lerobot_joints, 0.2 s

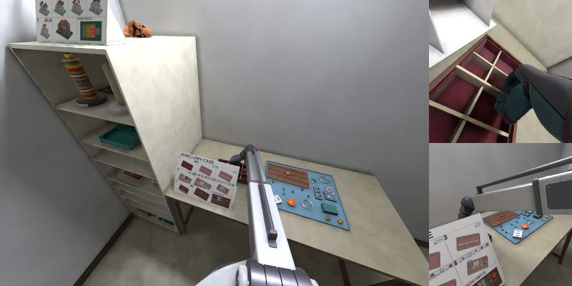R joints 22 75 283 34 -70 -88, 777 -181 35, -4 -6 -100, 56 82 -7, 0, tips 17 39 103, 20 53 103, 7 33 70, -8 29 64, -17 31 56. Torso joints 703. Base. Camera 38 151 934, 76 -17 -63, -22 -98 0
{"j1.pos": 21.5, "j2.pos": 74.8, "j3.pos": 283.4, "j4.pos": 34.3, "j5.pos": -70.4, "j6.pos": -87.6, "grip.pos": 0, "thumb_x.pos": 17.2, "thumb_y.pos": 39.3, "thumb_z.pos": 103.4, "index_x.pos": 19.7, "index_y.pos": 53.0, "index_z.pos": 102.7, "middle_x.pos": 6.8, "middle_y.pos": 32.8, "middle_z.pos": 70.1, "ring_x.pos": -7.9, "ring_y.pos": 28.8, "ring_z.pos": 64.1, "little_x.pos": -16.7, "little_y.pos": 31.4, "little_z.pos": 56.4, "t1.pos": 703.1, "forward.pos": 0.0, "left.pos": 0.0, "turn_left.pos": 0.0}

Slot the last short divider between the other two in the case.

{"j1.pos": 21.5, "j2.pos": 74.4, "j3.pos": 285.3, "j4.pos": 34.4, "j5.pos": -70.1, "j6.pos": -87.9, "grip.pos": 0, "thumb_x.pos": 20.3, "thumb_y.pos": 57.0, "thumb_z.pos": 90.4, "index_x.pos": 22.8, "index_y.pos": 39.8, "index_z.pos": 93.4, "middle_x.pos": 6.8, "middle_y.pos": 32.4, "middle_z.pos": 70.6, "ring_x.pos": -7.7, "ring_y.pos": 29.2, "ring_z.pos": 62.3, "little_x.pos": -16.5, "little_y.pos": 30.9, "little_z.pos": 57.8, "t1.pos": 703.1, "forward.pos": 0.0, "left.pos": 0.2, "turn_left.pos": 0.0}
